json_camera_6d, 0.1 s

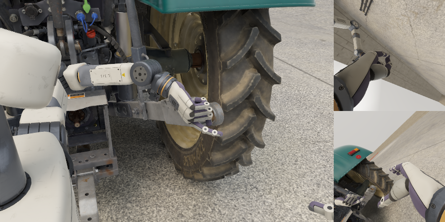R 286 133 448, -38 -30 88, 91 -29 29, 96, tips 15 -12 123, 21 106 124, 4 106 125, -13 107 122, -28 104 102. L 138 -2 747, 100 3 8, -1 -88 47, 0, tips 33 -78 94, 29 -110 121, 5 -41 64, -10 -38 59, -22 -37 55. Camera 1625, 0 -87 -49
{"right": {"position": [0.286, 0.133, 0.448], "rotation": [-0.167, -0.910, -0.380, 0.911, -0.289, 0.293], "gripper": 0.096, "thumb": [0.015, -0.012, 0.123], "index": [0.021, 0.106, 0.124], "middle": [0.004, 0.106, 0.125], "ring": [-0.013, 0.107, 0.122], "little": [-0.028, 0.104, 0.102]}, "left": {"position": [0.138, -0.002, 0.747], "rotation": [-0.081, 0.466, 0.881, -0.013, -0.885, 0.466], "gripper": 0.000, "thumb": [0.033, -0.078, 0.094], "index": [0.029, -0.110, 0.121], "middle": [0.005, -0.041, 0.064], "ring": [-0.010, -0.038, 0.059], "little": [-0.022, -0.037, 0.055]}}

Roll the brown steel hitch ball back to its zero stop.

{"right": {"position": [0.286, 0.133, 0.449], "rotation": [-0.166, -0.910, -0.380, 0.911, -0.289, 0.293], "gripper": 0.096, "thumb": [0.015, -0.012, 0.123], "index": [0.021, 0.106, 0.124], "middle": [0.004, 0.106, 0.125], "ring": [-0.013, 0.107, 0.122], "little": [-0.028, 0.104, 0.102]}, "left": {"position": [0.156, -0.024, 0.779], "rotation": [-0.069, 0.898, 0.435, -0.205, -0.439, 0.875], "gripper": 0.000, "thumb": [0.033, -0.078, 0.095], "index": [0.029, -0.110, 0.121], "middle": [0.006, -0.040, 0.065], "ring": [-0.009, -0.038, 0.059], "little": [-0.022, -0.038, 0.055]}}
